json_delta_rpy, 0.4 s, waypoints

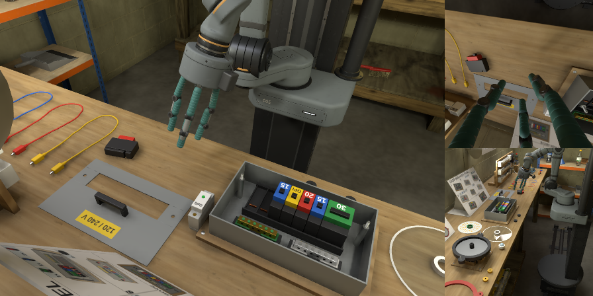R 470 -119 951, 29 -19 -94, -73 59 -35, 61. Camera 933 198 1401, -68 -32 -66, -45 89 3

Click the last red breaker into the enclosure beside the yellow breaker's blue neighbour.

{"arm": {"position": {"x": -21.3, "y": -159.2, "z": -9.0}, "rotation": {"roll": 15.1, "pitch": -11.6, "yaw": -2.8}}}
